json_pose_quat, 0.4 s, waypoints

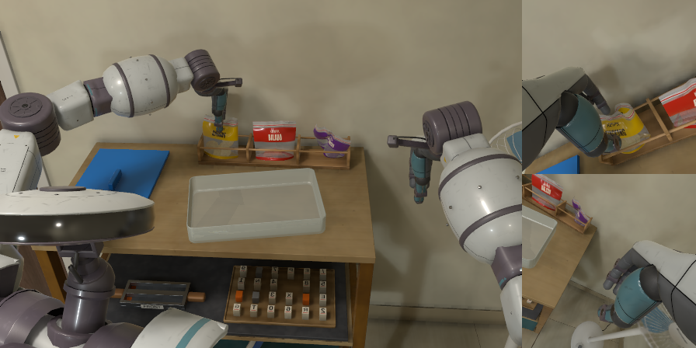R 740 -423 227, 0 0 -100, 98 20 0, 31, tips 22 32 153, 30 84 155, 6 83 154. L 1009 197 141, 1 1 -100, -94 -33 -2, 26, tips 21 -26 154, 22 -91 155, 9 -54 93. Camera -256 -485 947, 75 33 -58, 38 -93 -4
{"right": {"position": [0.740, -0.423, 0.227], "rotation": [0.003, -0.632, -0.775, 0.000], "gripper": 0.031, "thumb": [0.022, 0.032, 0.153], "index": [0.030, 0.084, 0.155], "middle": [0.006, 0.083, 0.154]}, "left": {"position": [1.009, 0.197, 0.141], "rotation": [0.006, -0.815, 0.579, -0.004], "gripper": 0.026, "thumb": [0.021, -0.026, 0.154], "index": [0.022, -0.091, 0.155], "middle": [0.009, -0.054, 0.093]}}

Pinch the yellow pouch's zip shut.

{"right": {"position": [0.740, -0.423, 0.228], "thumb": [0.022, 0.033, 0.153]}, "left": {"position": [1.012, 0.183, 0.168], "rotation": [0.006, -0.794, 0.608, -0.004], "gripper": 0.027, "thumb": [0.021, -0.026, 0.153]}}
